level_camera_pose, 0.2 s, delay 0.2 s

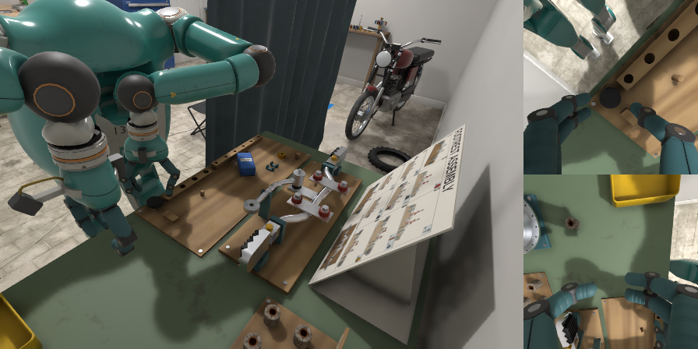R -202 353 300, 0 100 1, -80 -1 60, 34, tips 0 -26 130, 12 25 131, -12 25 130. L -221 446 539, 0 100 0, 99 0 12, 55, tips 0 36 146, 12 -36 147, -12 -35 147. Base. Camera 1346, 5 57 82, 100 -9 0
R449588325500600501420499560034t500500500i500500500m500500500 L445611385500600500599500512055t500500500i500500500m500500500 B500500500

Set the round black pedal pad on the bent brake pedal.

Rt500500499 L445619385500600500599500512024t500485500i500514500m500515500
